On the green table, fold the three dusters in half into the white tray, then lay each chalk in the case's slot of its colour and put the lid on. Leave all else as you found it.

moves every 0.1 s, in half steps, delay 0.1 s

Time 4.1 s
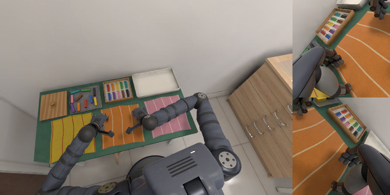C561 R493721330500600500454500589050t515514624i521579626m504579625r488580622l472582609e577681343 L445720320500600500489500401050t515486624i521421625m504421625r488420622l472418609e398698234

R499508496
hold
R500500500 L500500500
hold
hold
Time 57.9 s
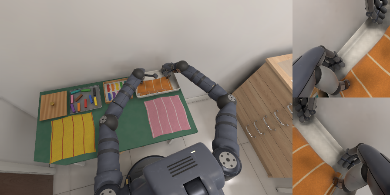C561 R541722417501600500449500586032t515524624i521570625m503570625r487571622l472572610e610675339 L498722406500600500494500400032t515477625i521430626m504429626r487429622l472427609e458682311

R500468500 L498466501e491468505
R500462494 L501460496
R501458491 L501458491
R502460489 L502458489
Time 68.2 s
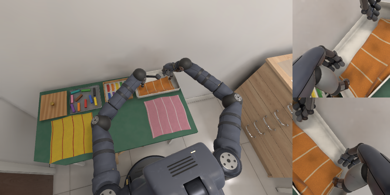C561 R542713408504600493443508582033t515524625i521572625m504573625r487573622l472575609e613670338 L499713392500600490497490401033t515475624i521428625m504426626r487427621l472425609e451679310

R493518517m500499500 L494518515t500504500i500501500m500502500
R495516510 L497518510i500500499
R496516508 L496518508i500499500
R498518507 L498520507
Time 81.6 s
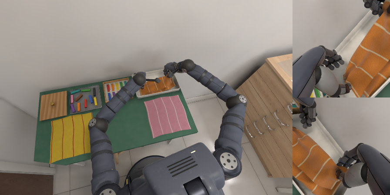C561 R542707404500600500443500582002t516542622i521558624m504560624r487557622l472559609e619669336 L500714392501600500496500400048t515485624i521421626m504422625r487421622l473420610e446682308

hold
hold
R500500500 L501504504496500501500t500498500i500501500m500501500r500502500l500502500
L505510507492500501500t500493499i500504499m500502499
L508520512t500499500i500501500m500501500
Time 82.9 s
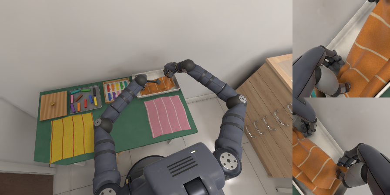C561 R542707404500600500443500582002t516542622i521558624m504560624r487557622l472559609e619670336 L501725395500600496496496400042t515481624i521424625m504424625r487426622l473424610e451686308

Lt500502500i500499500
Lt500497500i500503500m500504500r500502500l500502500
Lt500495500i500502500m500501500r500505500l500505500
Lt501491499i500504500m500501500r500505500l500505500
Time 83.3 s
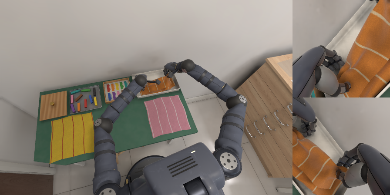C561 R542707404500600500443500582002t516542622i521558624m504560624r487557622l472559609e619670336 L501725395500600496496496400041t515481624i521425625m504425625r487425622l473423610e451686308

Lt501487498i500506499m500502500r500505500l500505500
Li500506499m500503499
L499500498t500492498i500505499m500504499r500503500l500503500
Lt500495499i500504500m500504500r500504500l500504500
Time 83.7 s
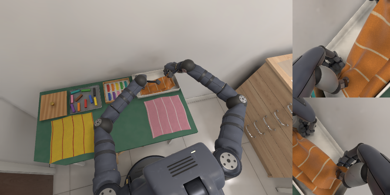C561 R542707404500600500443500582002t516542622i521558624m504560624r487557622l472559609e619670336 L501725395500600496496496400024t516469623i521432625m504428625r487431622l472429610e451686308

Li500503500
L502500499t500498500i500503500m500503500r500503500l500503500
L501500497t500497499i500503499m500503499r500503500l500503500
Li500503499
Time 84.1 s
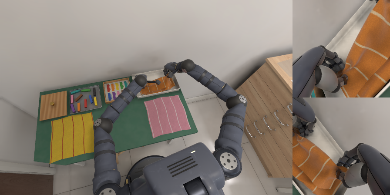C561 R542707404500600500443500582002t516542622i521558624m504560624r487557622l472559609e619670336 L501725394500600496496496400015t516464622i521436624m504432625r487435622l472433610e451686308

Lt500497500m500502500r500502500l500502500
hold
Li500501500m500502500r500501500
L501500497t500498499i500502500m500502500r500502500l500502500
Li500503500m500502500
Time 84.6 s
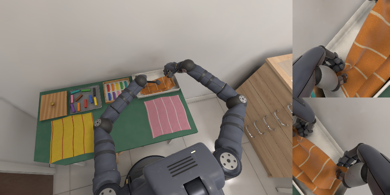C561 R542707404500600500443500582002t516542622i521558624m504560624r487557622l472559609e619670336 L501725394500600496496496400009t516461622i521439624m504435624r487438622l472436610e451686308

Lr500502500
Lt500499500m500501500l500501500
Lm500501500
L501500497t500498500
Li500502500m500501500r500501500l500501500
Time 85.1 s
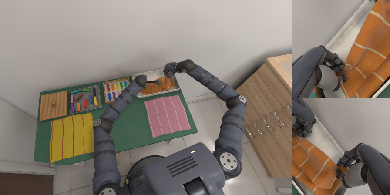C561 R542707404500600500443500582002t516542622i521558624m504560624r487557622l472559609e619670336 L502725394500600496496496400005t516460621i521441624m504438624r487441622l472439610e451686308

hold
Lt500498500m500501500r500501500l500501500
L499500498i500503500m500502500r500501500l501501500
Lt500497500r500501500l501502500
Lt500497499i500503499m500502500r500502500
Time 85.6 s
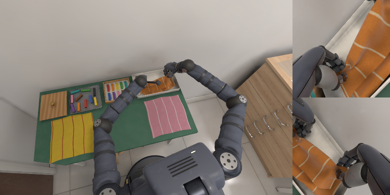C561 R542707404500600500443500582002t516542622i521558624m504560624r487557622l472559609e619670336 L502725393500600496496496400003t516459622i521442625m504439625r487442622l472440610e451686308

Lt500496499i500504499m500502500r500502500l500502500
Lr500502500
Lm500502499
Lt501496499i499504499m500502499r500501500l500501500
Lr500501500
hold
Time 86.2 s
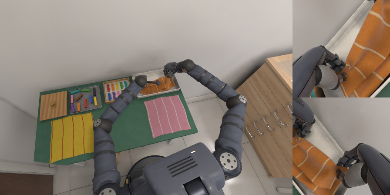C561 R542707404500600500443500582002t516542622i521558624m504560624r487557622l472559609e619670336 L502725393500600496496496400001t515458622i521442625m504441624r487445622l472443610e450686308

Lm500502500r500501500l500501500
Rt500505499i499496499 Lt501494498i500505498
R502498499 L501494497t501493498i500506498m500503499
R501496497t501506498l500499500 L501486497
R501494496500498500500t501507498i500495499m500498500r500499500 L499478496t501492497i500506498r500501500
R502492495l500498500 L497472492503502501500i500507498m500503499l500501500
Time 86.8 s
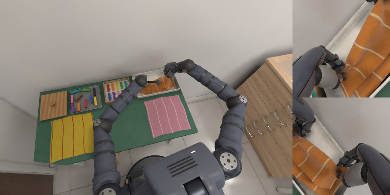C561 R542707404500600500442500582001t516543622i521559625m504560624r487557622l472559609e620669335 L502723393500600496496496400000t515457622i521442625m504442625r487446622l472444610e450686308

R502490495i500494498r500499500 L499466492502504499500
R502490495t501507497m500497499r500498500 L499462492500504500500
R502490495t501508497i499493498l501499500 L497462491
R502488495500498500500 L497462491500502500500
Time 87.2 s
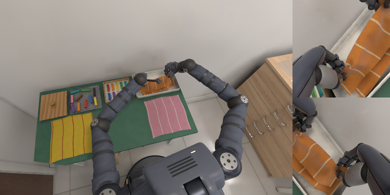C561 R543705403500600500442500581001t516543622i521558625m504559625r487555622l472557609e620669335 L501716391500600497494497400000t515458622i522443625m504442625r487446622l472445610e448683308

R502486495 L499462490500504500500e488478502
R502486493 L501460491502504499500
R502484493 L499460492
R502480493500498500500 L499460490500502500500
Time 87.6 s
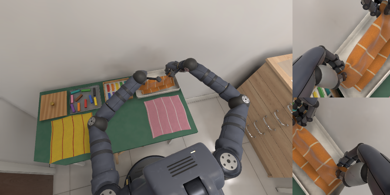C561 R544702402500600500441500581001t516542622i520558625m504558624r487554622l473556609e621668335 L501707389500600498492498400000t515458622i522443625m504442625r487446622l472445610e446679308

R503472490 L500454489
R502466489 L500452487502502499500
R495464485500498500500 L494454483
R484468478 L485458480502502499500
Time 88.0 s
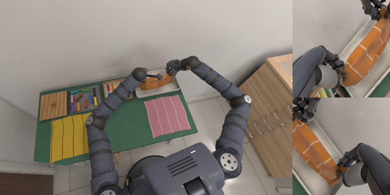C561 R544696399500600500440500580001t516542622i520558625m504558624r487554622l473556609e622666334 L501697387500600499490499400000t515458622i522443625m504442625r487446622l472445610e445675309

R471476472 L472468474
R462486469 L459480468
R453494468 L452490466
R450498465 L450498466
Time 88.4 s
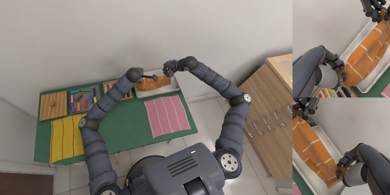C561 R537691393500600500440500580001t516542622i520558625m504558624r487554622l473556609e620664335 L494691380500600500490500401000t515458622i522443625m504442625r487446622l472445610e438674306

R450500465 L450500466e452502472
R450500466 L450500466
R452498466 L450498466
R451500464 L450500465
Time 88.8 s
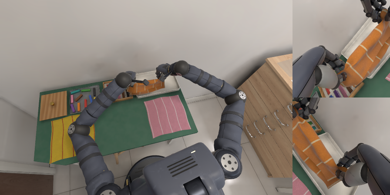C561 R526691386500600500440500580001t516542622i520558625m504558624r487554622l473556609e615663338 L483691373500600500490500401000t515458622i522443625m504442625r487446622l472445610e427675300

R450500465 L450500466
R450500466 L450500466
R450500466 L452500466
R450500466 L450500466
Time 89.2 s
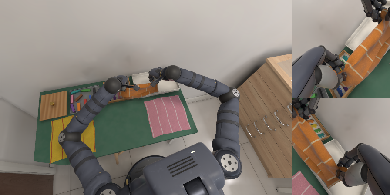C561 R515691378500600500440500580001t516542622i520558625m504558624r487554622l473556609e608662341 L472691365500600500490500401000t515458622i522443625m504442625r487446622l472445610e417677292

R450500466 L450500466
R450502466 L451502468
R452504470 L452506470
R453506474 L451508475
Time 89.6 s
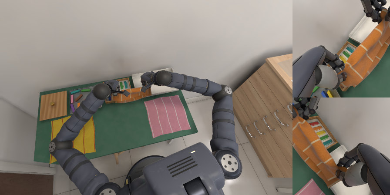C561 R504692371500600500440500580001t516542622i520558625m504558624r487554622l473556609e599661344 L461691358500600500490500401000t515458622i522443625m504442625r487446622l472445610e409679282

R454508478 L452510478
R453510480 L455512480e473498459
R454512482 L455514482
R456514483 L454514484
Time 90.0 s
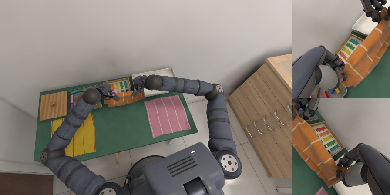C561 R493694366500600500440500580001t516542622i520558625m504558624r487554622l473556609e589662345 L450694353500600500490500401000t515458622i522443625m504442625r487446622l472445610e403679273

R459514485 L457514485
R461512486 L461514486
R468508488 L468512488
R475506490 L473508490
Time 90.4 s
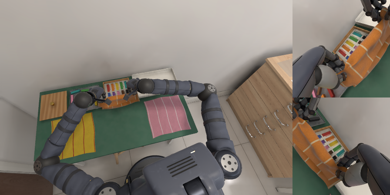C561 R484696363500600500440500580001t516542622i520558625m504558624r487554622l473556609e580662346 L441697350500600500489500401000t515458622i522443625m504442625r487446622l472445610e399680265

R483506493 L481506494
R488504496 L488504496
R493502498 L493502498
R497500499
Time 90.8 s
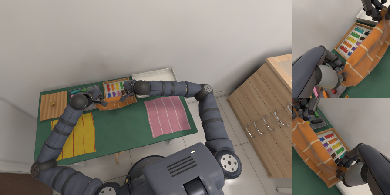C561 R480697361500600500440500580001t516542622i520558625m504558624r487554622l473556609e576662345 L437698349500600500490500401000t515458622i522443625m504442625r487446622l472445610e397680261

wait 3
R500500500
R499506504 L499506504
R498514511 L497512510
R497518516 L496516514
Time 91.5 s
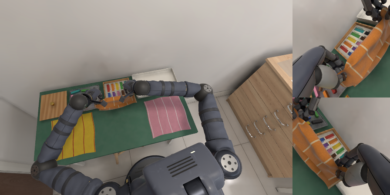C561 R480698362500600500440500580001t516542622i520558625m504558624r487554622l473556609e575663345 L437699349500600500490500401000t515458622i522443625m504442625r487446622l472445610e397680261

R495518517 L497518516
R496518512 L496520514
R497520510 L497520510
R500520500 L500520500
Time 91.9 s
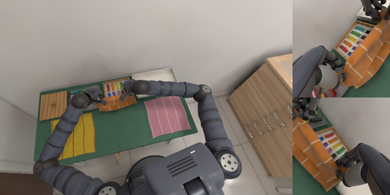C561 R479702365500600500440500580001t516542622i520558625m504558624r487554622l473556609e575665345 L436703353500600500489500401000t515458622i522443625m504442625r487446622l472445610e398682262

R503520490 L503518490
R506518485 L505518483
R507516483 L504516482
R505510479 L506512481
